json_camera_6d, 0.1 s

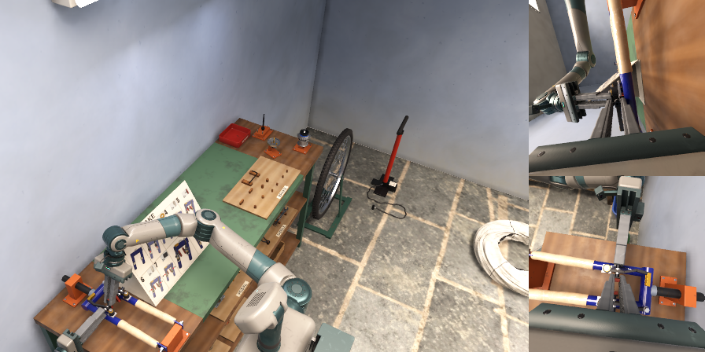R -549 442 1637, -21 90 39, -89 -34 31, 11. L -573 485 1615, 46 -57 69, -9 74 67, 19. Base. Camera 1568, 6 -75 -66
{"right": {"position": [-0.549, 0.442, 1.637], "rotation": [-0.408, 0.278, -0.870, -0.888, -0.341, 0.308], "gripper": 0.011}, "left": {"position": [-0.573, 0.485, 1.615], "rotation": [0.886, 0.366, -0.286, -0.090, 0.739, 0.668], "gripper": 0.019}, "base": [0.000, 0.000, 0.000]}

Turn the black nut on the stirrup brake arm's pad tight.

{"right": {"position": [-0.549, 0.441, 1.638], "rotation": [-0.409, 0.277, -0.869, -0.887, -0.343, 0.308], "gripper": 0.000}, "left": {"position": [-0.572, 0.485, 1.617], "rotation": [0.790, -0.099, -0.605, 0.411, 0.817, 0.404], "gripper": 0.019}, "base": [0.000, 0.000, 0.000]}
